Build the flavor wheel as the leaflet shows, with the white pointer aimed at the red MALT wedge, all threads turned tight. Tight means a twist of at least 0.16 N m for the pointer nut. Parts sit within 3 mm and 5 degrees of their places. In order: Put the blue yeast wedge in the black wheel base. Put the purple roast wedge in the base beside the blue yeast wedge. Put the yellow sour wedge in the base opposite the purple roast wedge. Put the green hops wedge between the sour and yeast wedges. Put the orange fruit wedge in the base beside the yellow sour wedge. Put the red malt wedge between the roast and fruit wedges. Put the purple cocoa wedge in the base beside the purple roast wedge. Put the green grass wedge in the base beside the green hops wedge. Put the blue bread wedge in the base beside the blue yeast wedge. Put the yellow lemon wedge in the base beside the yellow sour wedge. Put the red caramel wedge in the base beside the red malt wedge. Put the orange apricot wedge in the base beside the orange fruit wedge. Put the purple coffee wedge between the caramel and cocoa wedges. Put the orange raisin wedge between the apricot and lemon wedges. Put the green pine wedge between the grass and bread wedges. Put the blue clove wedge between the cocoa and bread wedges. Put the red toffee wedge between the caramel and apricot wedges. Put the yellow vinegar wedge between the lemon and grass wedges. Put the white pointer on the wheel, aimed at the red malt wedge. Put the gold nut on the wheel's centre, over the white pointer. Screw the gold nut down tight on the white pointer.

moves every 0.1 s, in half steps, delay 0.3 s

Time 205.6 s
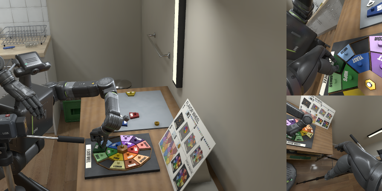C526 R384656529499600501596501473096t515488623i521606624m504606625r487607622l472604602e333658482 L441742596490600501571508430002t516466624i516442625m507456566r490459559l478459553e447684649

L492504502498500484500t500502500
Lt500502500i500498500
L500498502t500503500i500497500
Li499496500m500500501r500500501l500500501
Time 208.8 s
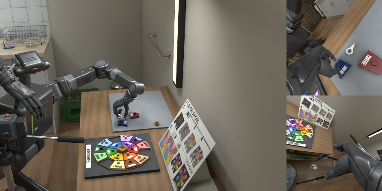C526 R384656529499600501596501473096t515488623i521606624m504606625r487607622l472604602e332658482 L462738668500600500596500472016t515475625i515432626m506456574r490460566l479461560e432680710

hold
L500508500t500499500i500501500
L500518500500498500500t500496500i500504500
L500526500t500494500i500506500
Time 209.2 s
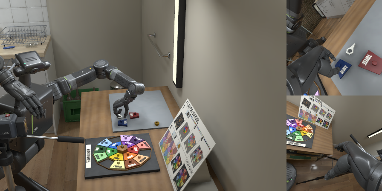C526 R384656529499600501596501473096t515488623i521606624m504606625r487607622l472604602e332658482 L462738668500600500596500472016t515475625i515432626m506456574r490460566l479461560e432680709

L500526500t500495500i500506500
L500522500t499495500i500507500
L500518500t499495500i500507500
Lt500495500i501507500
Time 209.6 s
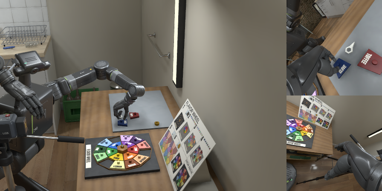C526 R384656529499600501596501473096t515488623i521606624m504606625r487607622l472604602e332658482 L463742668500600500596500473008t516470625i516437626m506456574r490460566l479461560e433681709

Lt500499499i500503499
Lt501495498i501507497l500500499
Lt501490497i502511496m500500497r500500497l500500498
Lt501487496i502512496l501500497
